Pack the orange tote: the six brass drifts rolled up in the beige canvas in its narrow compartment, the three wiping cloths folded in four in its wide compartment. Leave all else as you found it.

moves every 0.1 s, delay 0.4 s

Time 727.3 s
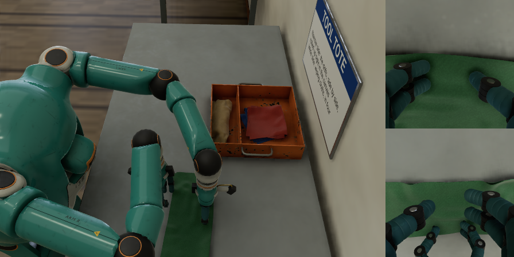C546 R480735413517599500508498600032t500475645i512524646m488524646e469679338 L510751410500600500493500400044t500531646i512470646m488470647e478682477

Lt500495500i500504500
Lt500495500i500504500m500505500
Lt500495500i500504500m500505500
Lt500495500i500504500
Lt500495500i500504500m500504500
Lt500495500i500504500m500504500
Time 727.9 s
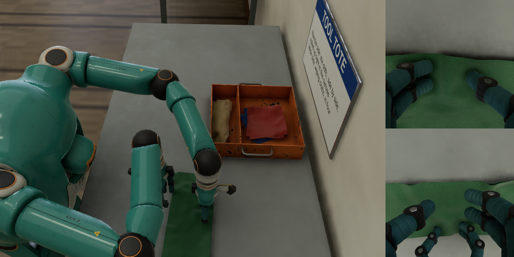C546 R480735413517599500508498600032t500475645i512524646m488524646e469680338 L509751410500600500493500400036t500527645i512473646m488474646e478682477

Lt500495500i500504500m500504500
Lt500495500i500504500m500504500
Lt500495500m500504500
Lt500495500i500504500m500504500
Lt500495500m500504500
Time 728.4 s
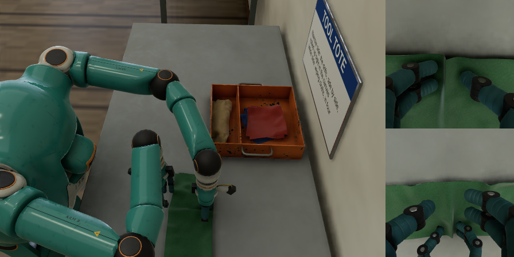C546 R480735413517599500508498600032t500475645i512524646m488524646e469680338 L509751410500600500493500400024t500520645i512479646m488479646e478682477

Lt500495500i500503500m500504500
Lt500495500i500503500m500504500
Lt500495500i500504501m500505500
R500500500 Lt500499500m500505500
Li500505500m500505500
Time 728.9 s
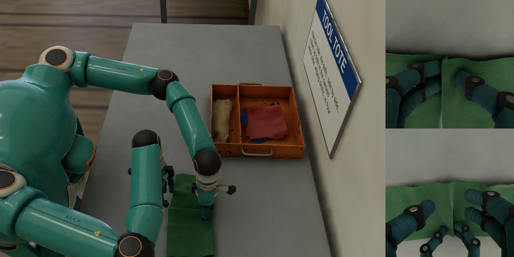C546 R480735413517599500508498600032t500475645i512524646m488524646e469680338 L509751410500600500493500400011t500513645i512484646m488485646e478682477

Li500507499m500506499
Lm500506499
Li500507499m500506499
Li500502499m500506499
Li500501499m500506499
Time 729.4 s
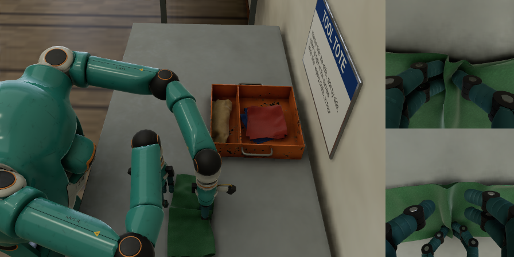C546 R480735413517599500508498600032t500475645i512524646m488524646e469680338 L509751410500600500493500400007t500512646i512486647m488488647e478682477

Lm500507499
Lt500492497i500506498m500505498
Lt500481490i500514494m500513493
Lt500472483i500522489m500521488
Lt500470481i500522489m500523487
Lt500471482m500522487
